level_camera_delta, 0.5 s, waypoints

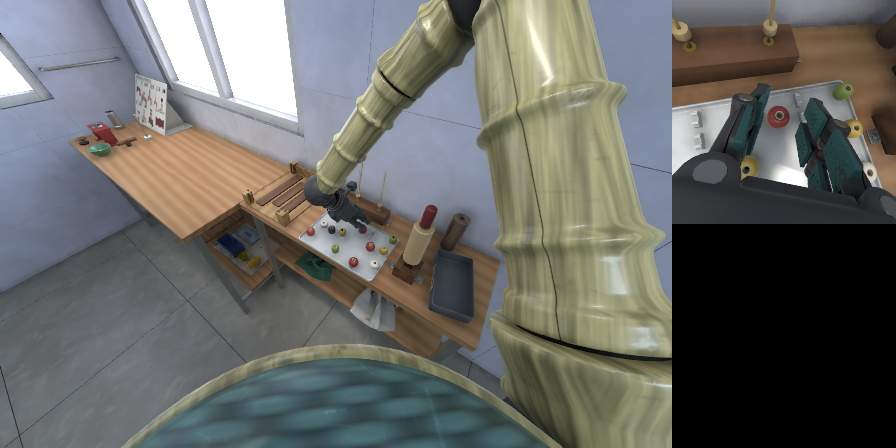R 85 558 566, 58 76 29, 45 0 -89, 40. Head -6 46. Camera 641, 0 72 70, 100 0 0

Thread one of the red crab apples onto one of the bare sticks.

R505500508500538499500
